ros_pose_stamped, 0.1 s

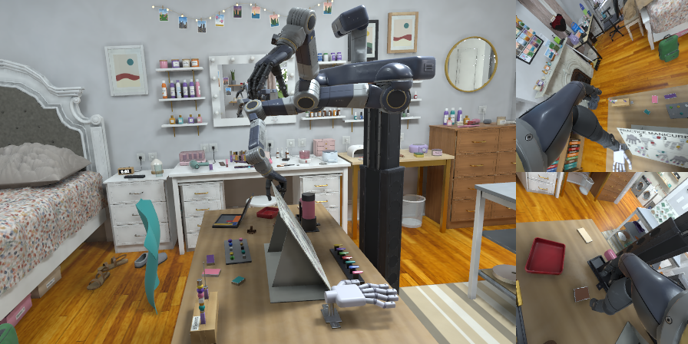R 295 -249 141, 1 0 -100, -100 -4 -1, 35, tips 15 13 124, 15 81 125, 6 44 74, -10 40 66, -22 39 59. L 569 167 602, 0 0 -100, -100 0 0, 96, tips 15 12 123, 21 -106 124, 4 -106 125, -13 -107 122, -28 -104 102. Base. Camera 1115 1052 595, -48 -85 -21, -87 50 -5
right_pose: {position: {x: 0.2949, y: -0.2485, z: 0.1407}, orientation: {x: -0.721, y: 0.692, z: -0.005, w: 0.006}}
right_gripper: {position: 0.0345}
right_thumb: {thumb_x: 0.0150, thumb_y: 0.0127, thumb_z: 0.1243}
right_index: {index_x: 0.0149, index_y: 0.0808, index_z: 0.1254}
right_middle: {middle_x: 0.0064, middle_y: 0.0435, middle_z: 0.0740}
right_ring: {ring_x: -0.0098, ring_y: 0.0402, ring_z: 0.0659}
right_little: {little_x: -0.0216, little_y: 0.0394, little_z: 0.0593}
left_pose: {position: {x: 0.5690, y: 0.1671, z: 0.6017}, orientation: {x: -0.707, y: 0.707, z: 0.002, w: 0.000}}
left_gripper: {position: 0.0960}
left_thumb: {thumb_x: 0.0151, thumb_y: 0.0120, thumb_z: 0.1231}
left_index: {index_x: 0.0211, index_y: -0.1057, index_z: 0.1242}
left_middle: {middle_x: 0.0040, middle_y: -0.1062, middle_z: 0.1253}
left_ring: {ring_x: -0.0125, ring_y: -0.1069, ring_z: 0.1215}
left_little: {little_x: -0.0281, little_y: -0.1044, little_z: 0.1022}
base: {forward: 0.0000, left: 0.0000, turn_left: 0.000}

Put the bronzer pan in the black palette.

right_pose: {position: {x: 0.2911, y: -0.2396, z: 0.1023}, orientation: {x: -0.808, y: 0.589, z: 0.001, w: 0.005}}
right_gripper: {position: 0.0347}
right_thumb: {thumb_x: 0.0151, thumb_y: 0.0134, thumb_z: 0.1243}
right_index: {index_x: 0.0149, index_y: 0.0815, index_z: 0.1253}
right_middle: {middle_x: 0.0064, middle_y: 0.0435, middle_z: 0.0741}
right_ring: {ring_x: -0.0099, ring_y: 0.0402, ring_z: 0.0660}
right_little: {little_x: -0.0214, little_y: 0.0395, little_z: 0.0593}
left_pose: {position: {x: 0.5689, y: 0.1671, z: 0.6019}, orientation: {x: -0.707, y: 0.707, z: 0.002, w: 0.000}}
base: {forward: -0.0001, left: 0.0001, turn_left: 0.000}
